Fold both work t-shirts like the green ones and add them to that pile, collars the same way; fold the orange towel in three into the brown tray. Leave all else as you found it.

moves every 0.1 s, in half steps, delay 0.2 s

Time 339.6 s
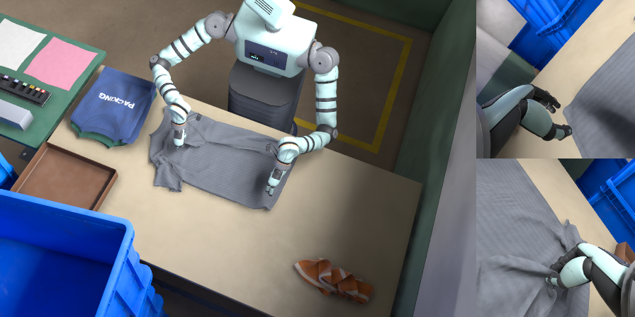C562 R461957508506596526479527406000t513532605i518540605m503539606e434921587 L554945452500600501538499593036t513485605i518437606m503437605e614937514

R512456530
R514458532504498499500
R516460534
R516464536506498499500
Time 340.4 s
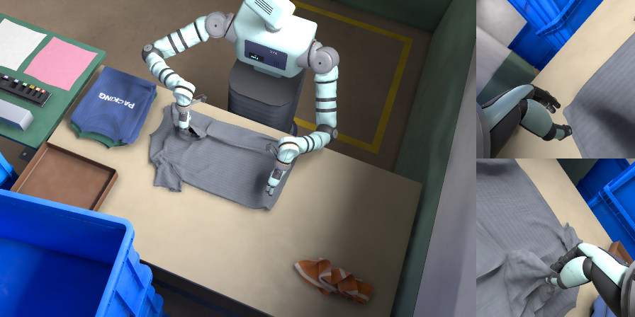C562 R466941522506595531481532407000t513532605i518540605m503539606e427908590 L554945452500600501538499593036t513485605i518437606m503437605e614937514

R520474547508494497500e493478511
R522476549508496497500e490476513
R522480549508496499500
R522488549510494499500
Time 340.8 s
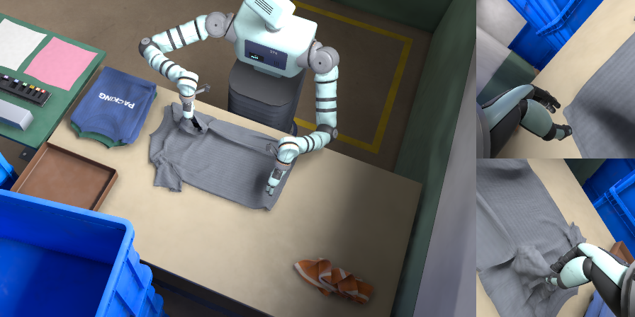C562 R470935532505593537485537408000t513532605i518540605m503539606e425902593 L554945452500600501538499593036t513485605i518437606m503437605e614936514

R520492549510492497500
R520494549510492497500
R522496547510494499500
R521496545510494499500e500494504
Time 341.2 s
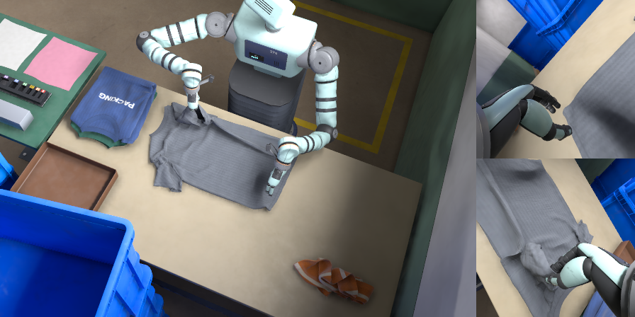C562 R475933544504590544491544411000t513533605i518540605m503539606e422895597 L554945452500600501538499593036t513485605i518437606m503437605e614937514

R517496538510494499500
R516498534508496499500
R512498530506496499500
R509496523504496499500
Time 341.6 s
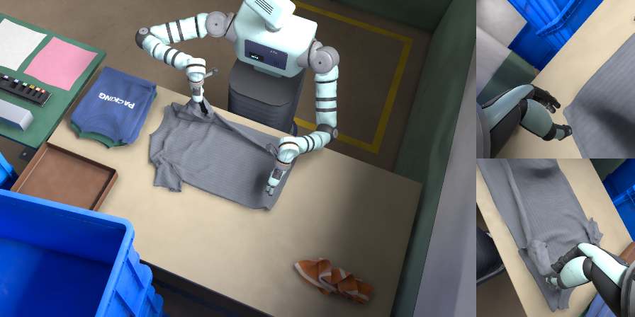C562 R479932552502587549494549413000t513533605i518540605m503539606e422894598 L554945452500600501538499593036t513485605i518437606m503437605e614936514

R508496517504498499500
R505498509
R503498504
hold
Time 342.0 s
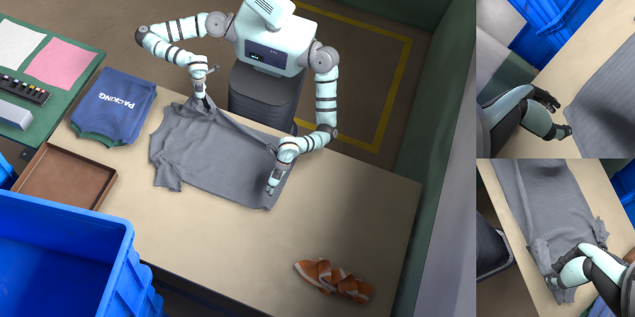C562 R481932558502585553497553415000t513533605i518540605m503539606e422892599 L554945452500600501538499593036t513485605i518437606m503437605e614936514

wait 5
R500498500
R499498494498500502500
R496498485496502501500
R491500477494504501500
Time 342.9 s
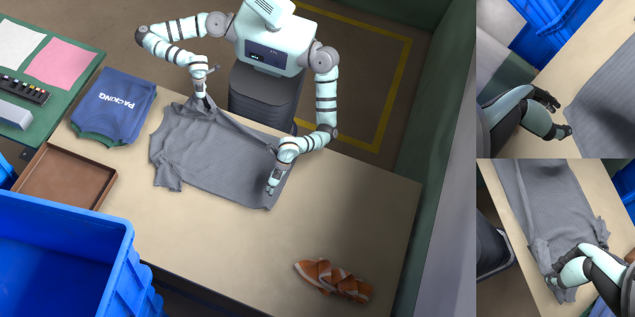C562 R481933558502585553497553415000t513533605i518540605m503539606e422892599 L554945452500600501538499593036t513485605i518437606m503437605e614936514

R487502472494504501500
R486504466492506501500e503524494
R485508460490508501500
R483510458488508501500
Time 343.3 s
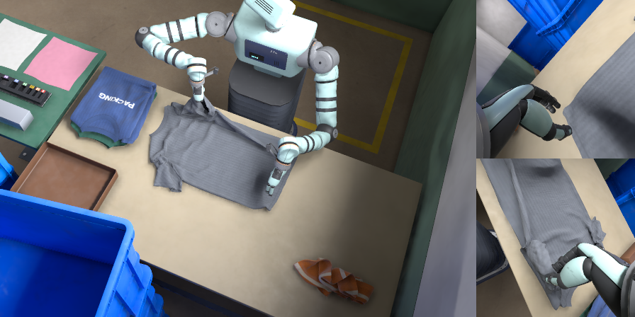C562 R479933553502587550494550413000t513533605i518540605m503539606e422893598 L554945452500600501538499593036t513485605i518437606m503437605e614936514

R481512457488506501500
R483518460490506501500
R483520458492506503500
R483524458492504503500e514540488
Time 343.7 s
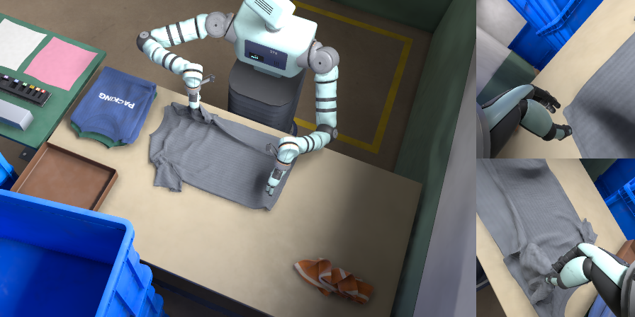C562 R474937542505591542489542410000t513533605i518540605m503539606e423900597 L554945452500600501538499593036t513485605i518437606m503437605e614936514

R485528460492504503500e515546492
R486532464492504501500
R486534468490504501500
R488536470490504503500
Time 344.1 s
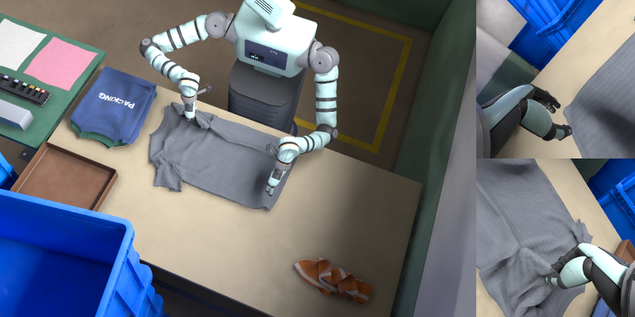C562 R471942533505593537486538408000t513533605i518540605m503539606e426907595 L554945452500600501538499593036t513485605i518437606m503437605e614936514

R489536472492504503500
R491538475492502503500
R491540477492502501500
R492534481494502501500
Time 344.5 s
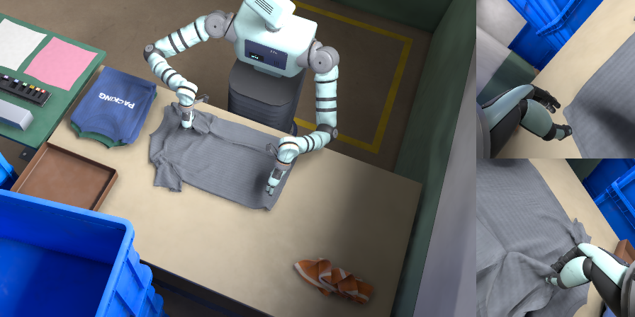C562 R468950526506595531482532407000t513533605i518540605m503539606e429915595 L554945452500600501538499593036t513485605i518437606m503437605e614936514

R496528487494502501500
R499522492496502501500
R499516494496502501500
R500508498
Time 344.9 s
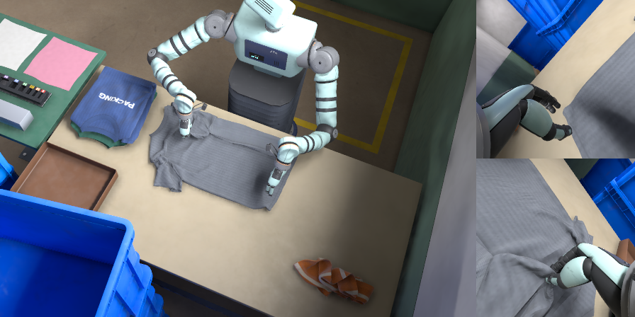C562 R466959521506596527481527406000t513533605i518540605m503539606e432921595 L554945452500600501538499593036t513485605i518437606m503437605e614936514

hold
hold
hold
hold
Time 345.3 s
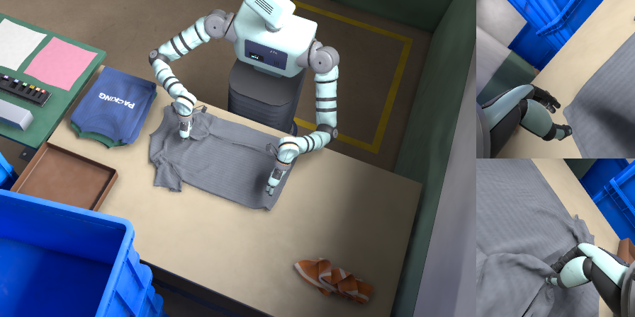C562 R466962520505597525480526405000t513533605i518540605m503539606e433923596 L554945452500600501538499593036t513485605i518437606m503437605e614936514

hold
Rt503527486i497483491m501491494
Rt502511495i499498498m500504499
Rt500491499i500516501m500519501
Rt500483500i500520501m500524501
Rt501480500i499520500m500520499
Rt500487500i500513499m500509498
Rt500496500i500506500m500502499
